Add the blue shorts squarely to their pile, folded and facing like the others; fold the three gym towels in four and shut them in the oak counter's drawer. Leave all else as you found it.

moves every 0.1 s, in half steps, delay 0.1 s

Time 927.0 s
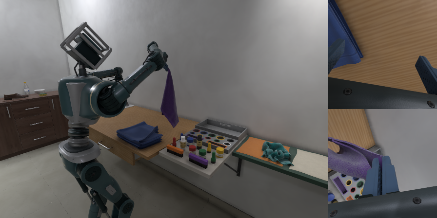C517 R507527582547574548552433553003e489508484 L408582598500600500475500597110e334542602

hold
hold
hold
hold
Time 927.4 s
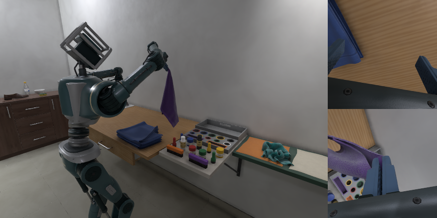C517 R507527582547574548552433553003e489508484 L408582598500600500475500597110e334542602

R500500498505510505500 L502500500498490502500
R501500496510518512500 L502500500495478505500
R501500496512522514500 L504500501493474505500e510492501
R501500496514522514500 L504500503493472503500
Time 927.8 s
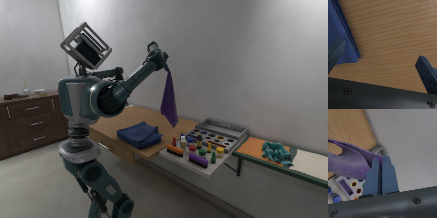C517 R507527581547575547560434545003e489508484 L409582598498600498465501594110e335542603

R499500496514522514500 L504500501493472503500
R499500496514522514500 L504500501493474505500
R499500496512522516500 L504500501495474505500
R501498494512522516500 L504500501495474505500
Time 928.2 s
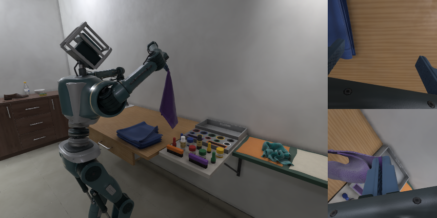C517 R507527581547575547573437527003e489508483 L410582598496600492447505585110e337541603

R499500494514522514500 L504500499493474503500
R499500496514522514500 L504500499493472503500
R499500496512522514500 L504500499495472503500
R499500496512522514500 L504500499495474503500
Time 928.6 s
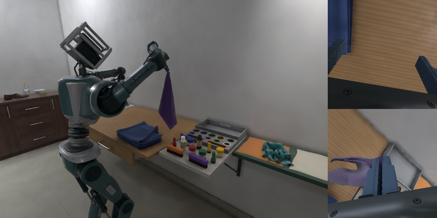C517 R507527579546575547582444508003e490508483 L411582598495599487430506572110e338541603

R499500496514522514500 L506500499493474503500
R499498496514522514500e497492495 L506498499493474505500
R499500496512522516500 L506498499493474505500
R497500495512522516500 L504500499495474503500e502490498
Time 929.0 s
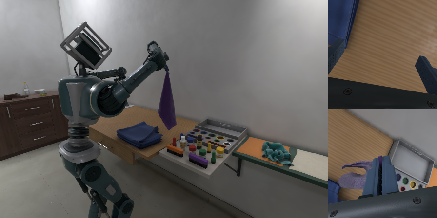C517 R507527579546575547588453489003e490507482 L412582598495598482418507556110e340541603

R497500495512522514500 L505500497495474503500
R499500494512522514500 L505498497493474503500
R499500496514522514500 L506500499493474503500
R497500495514522514500 L506500499493472505500
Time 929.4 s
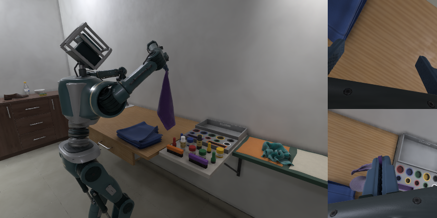C517 R506527577545576546589465471003e490507481 L413581597497597476408506538110e340540603

R497500495512522514500 L507500497493474505500
R499500494512522514500 L505500497495474503500
R499500496514524516500 L505500497495474503500
R497500495514522516500 L505500497493474505500
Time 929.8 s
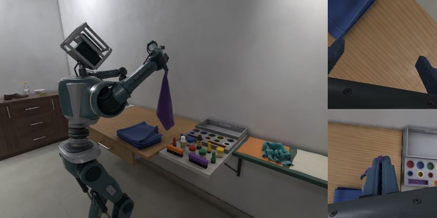C517 R506527576545576546586478453003e490507480 L414582597499596472402505519110e341540603

R497500495512522514500 L507500497493474505500
R497500495512522514500 L507500497495474503500
R496500497512522514500 L505500495495472503500
R497498495512520514500 L505500495493474503500
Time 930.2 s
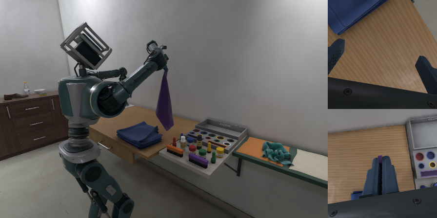C517 R505527576544577546578492438003e491507480 L415581596502595468400502499110e340541603

R498500498509512509500
L502500500498496500500
R500500500500502500500
hold
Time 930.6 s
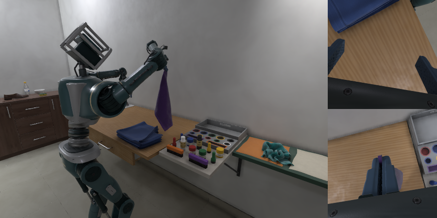C517 R505527575544577547573499432003e491507479 L416581595504594465401500489110e340541603

hold
R498500498505510505500 L505498497495492495500
R499500496510518512500 L509498493488484488500
R497500495512522514500 L509498493482480485500
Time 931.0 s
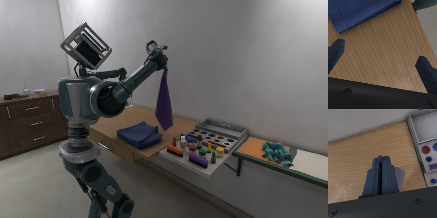C517 R505527575544577546570503428003e491507479 L417581595508592463401503485110e339541603

R495500495512524514500 L509498493482478485500
R497500495514524514500 L511498494482480485500
R497498495514524514500 L511498494484480486500
R497498495512522516500 L511500494484480486500
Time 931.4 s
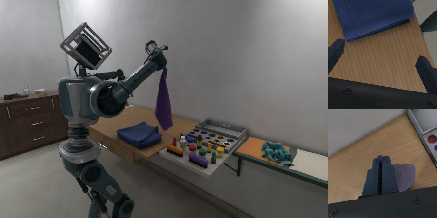C517 R504527574544577546558515420003e491507478 L419581594522586454405510471110e333545602

R495500495512522514500 L511500494482480485500
R497500495512524514500 L511500496482480485500
R497500495512524514500 L511498494484480486500
R495500495512522514500 L511498494484480486500
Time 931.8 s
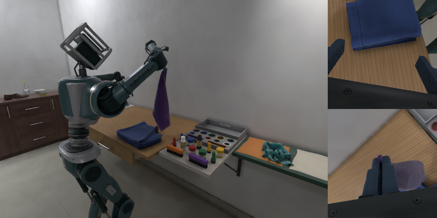C517 R503527573544577545538529412003e492507478 L421581592541575448413515454110e327548601

R495500495512522514500 L511498496482480483500e473508490
R497500495512524514500 L511500496482480483500e470506487
R497500495512524514500 L511500494484480486500
R497500493514522514500 L511500494484480486500
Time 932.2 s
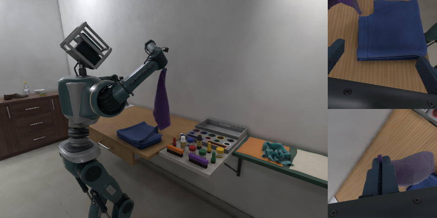C517 R502527572544578545520540411003e492506477 L424580591557562446423518439110e321550599

R495500493514522514500 L511498496482480485500
R495500495512522514500 L511498496482480485500
R494500497512524514500 L511500496484480486500
R495500495512524516500 L511500496484480486500
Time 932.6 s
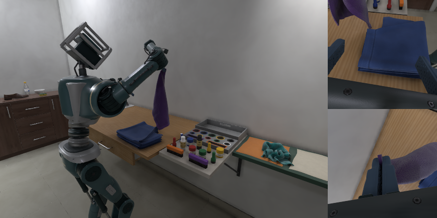C517 R501527571544578545500550413003e492506476 L426580590571549449435517426110e316552596

R495500493512522516500 L511500496482480485500
R497500493512522514500 L511498496482480485500
R495500495512524514500 L511500496484480486500
R494500497512524514500 L509500495484480486500
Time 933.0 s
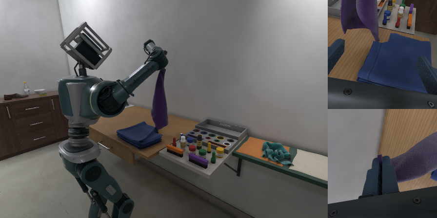C517 R500527570543578545480557420003e493506475 L429580589583534455448513415110e311554593

R494498497512522514500e497492493 L509500495484480484500
R495498495512522514500 L509498495484480484500
R495500493512524514500 L509498495484480486500
R493500495514524514500 L509500495482482485500
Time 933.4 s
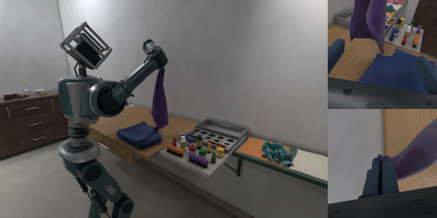C517 R499527569542579545461560431003e492505474 L431580588592518465463507407110e308555591

R495500495512522514500 L508502497484482487500
R496500497507514509500 L504502499491488493500
hold
hold
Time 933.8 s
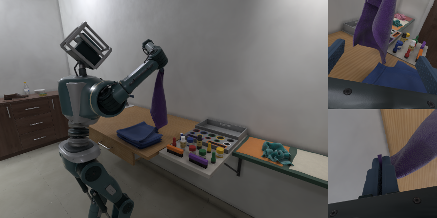C517 R498527568542579545448561441003e492505474 L432580587596509473473501404110e307557590

hold
B499501500
B498503500
B497506500
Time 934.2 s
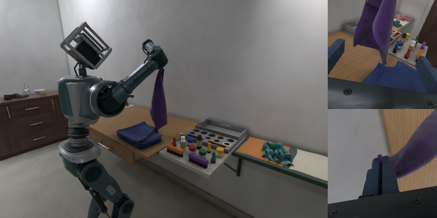C517 R498527568542579545448561441003e492505474 L432580587596509473473501404110e306557590

B495510501
B493514501
B492517501
B490520500
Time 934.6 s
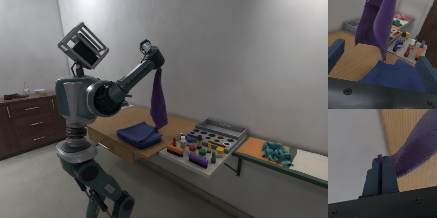C517 R492527570542579545448561440003e488505475 L426580589596509473473501404110e302557591

B489522501
B487525501
B486528501
B485530501
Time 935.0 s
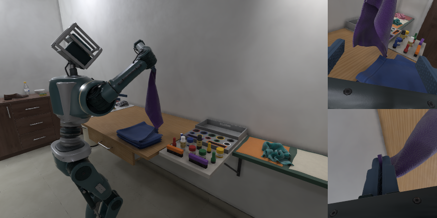C517 R481527573542579545448561440003e478505479 L415580592596509474473501404110e291557594

B484532502
B483534502
B482536501
B481538501
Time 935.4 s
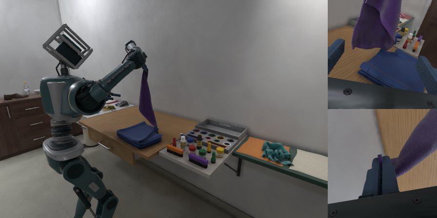C517 R466527578542579545449561440003e463505484 L399580597596509474474501403110e276557598

B481538502
B481538502
B480539502
B480539501
